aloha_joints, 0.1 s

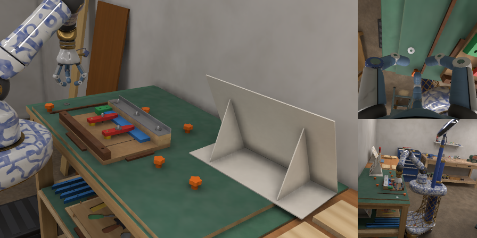R joints -1 45 60 97 136 -66 -1, 417 314 105, 0 -3 -100, -25 -97 3, 36, tips 0 -26 133, 22 13 133, -22 13 133. Torso joints 530. Base. Camera -132 -1052 593, 59 71 -39, 79 -61 8
[-0.024, 0.792, 1.049, 1.692, 2.374, -1.150, -0.014, 0.25, 0.000, -0.026, 0.133, 0.022, 0.013, 0.133, -0.022, 0.013, 0.133, 0.530, 0.000, 0.000, 0.000]

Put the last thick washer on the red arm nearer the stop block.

[-0.061, 0.820, 1.035, 1.701, 2.349, -1.111, 0.010, 0.25, 0.000, -0.026, 0.133, 0.022, 0.013, 0.133, -0.022, 0.013, 0.132, 0.530, 0.000, 0.000, 0.000]
